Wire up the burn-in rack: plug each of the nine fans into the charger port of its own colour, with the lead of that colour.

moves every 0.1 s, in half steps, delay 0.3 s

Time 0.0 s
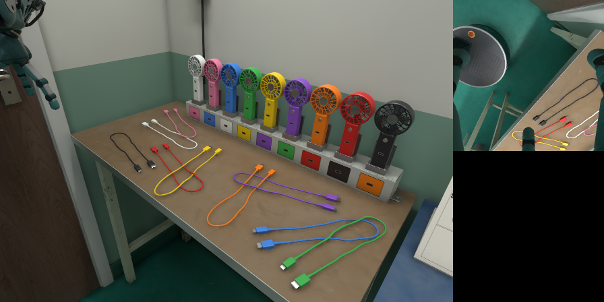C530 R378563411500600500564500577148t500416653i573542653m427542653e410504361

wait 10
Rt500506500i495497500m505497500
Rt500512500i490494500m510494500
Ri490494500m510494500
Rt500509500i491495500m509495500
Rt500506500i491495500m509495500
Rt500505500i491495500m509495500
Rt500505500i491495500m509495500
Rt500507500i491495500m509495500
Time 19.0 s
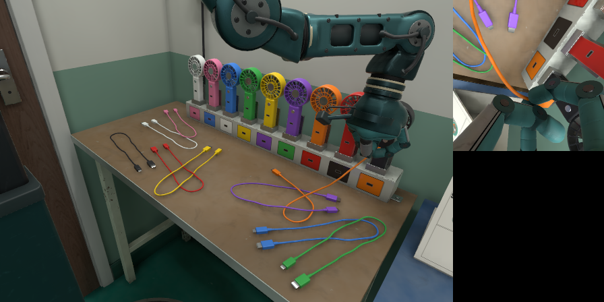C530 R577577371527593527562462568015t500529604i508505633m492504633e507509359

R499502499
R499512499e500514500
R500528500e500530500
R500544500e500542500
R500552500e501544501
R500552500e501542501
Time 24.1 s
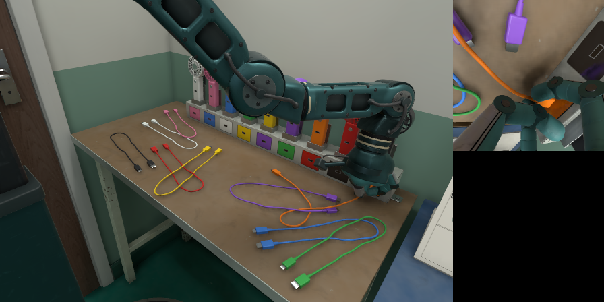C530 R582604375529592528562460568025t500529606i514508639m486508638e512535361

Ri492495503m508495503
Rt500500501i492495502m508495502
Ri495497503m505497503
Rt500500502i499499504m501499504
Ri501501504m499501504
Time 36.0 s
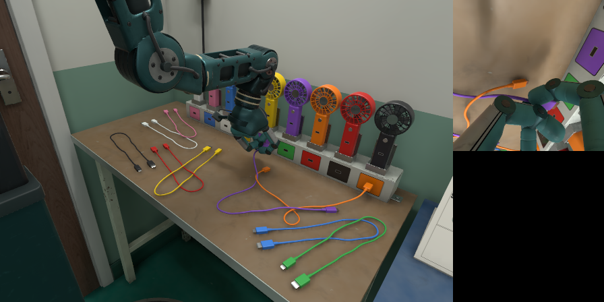C530 R523597410531593519579463550015t500529605i508505631m492505631e470527364

R510526537
R515520524500496500500
R514512515
R508506509
R504502504
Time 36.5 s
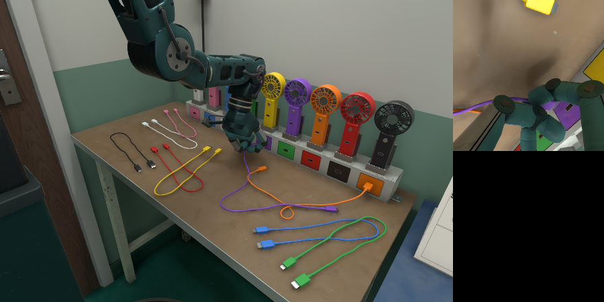C530 R518605423524594525564465568015t500529604i508505631m492505631e475524373

hold
hold
hold
R506498503499500501500
R510496505499502501500
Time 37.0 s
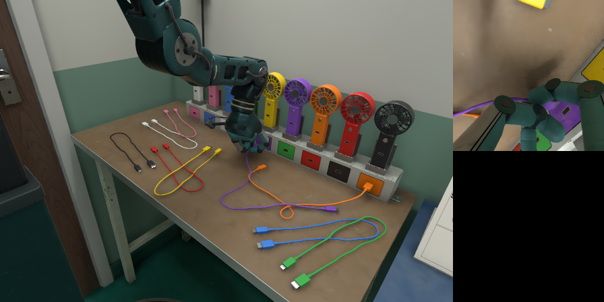C530 R520606425524594526564465568015t500529605i508505631m492505631e476523375

R513492507499504501500
R511494506
R510496507497502500500
R508498506
R506500506
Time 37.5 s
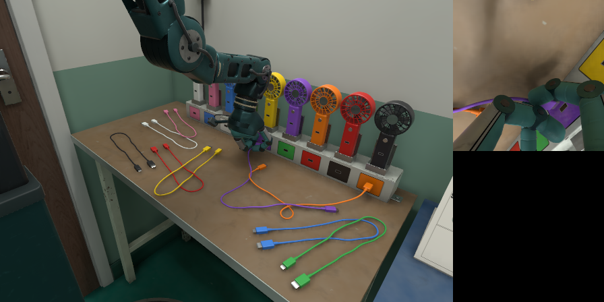C530 R521605426524594524566466567015t500529604i508505631m492505631e478522377

R506500506
R506500506
R504500504
R504500504
R506500506
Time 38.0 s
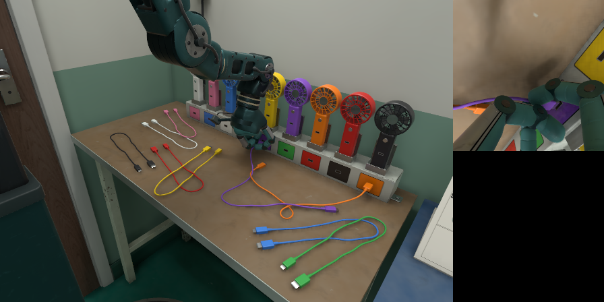C530 R523605427524594523566467567015t500529605i508505631m492505631e480521379

R510500510
R514498515
R518498519
R521498522
Rt500500502
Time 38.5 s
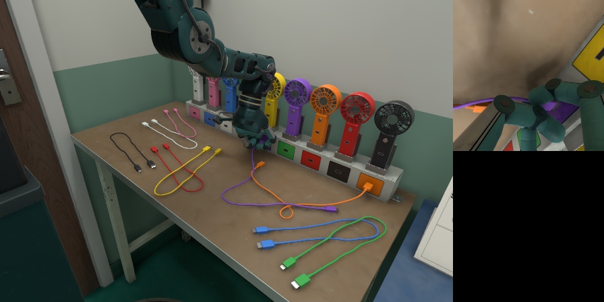C530 R524605428523594523566467568015t500529604i508505631m492505631e482520381

hold
R507496507t500500499
R500496500
R499498499
hold
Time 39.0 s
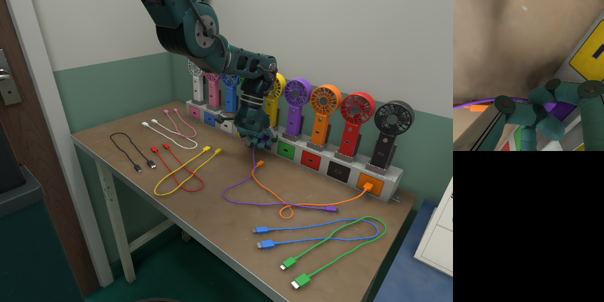C530 R525605429523595523566468568015t500529606i508505630m492505631e484518384

R499500499
hold
hold
hold
Rt500500503i512507506m488507506
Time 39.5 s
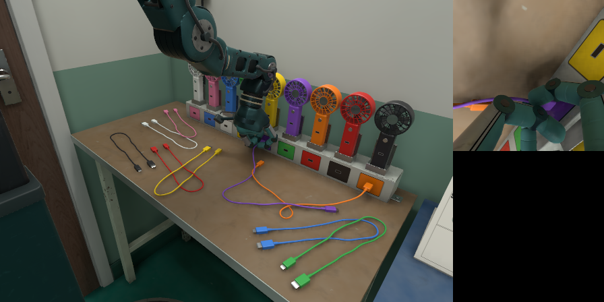C530 R525605429524594523566467567015t500529604i508505631m492505631e483519382

Ri514508510m485508510
Rt500500499i515509510
Rt500500498i514508508m488507507
Ri499499504m502499504
Ri492495503m508495503
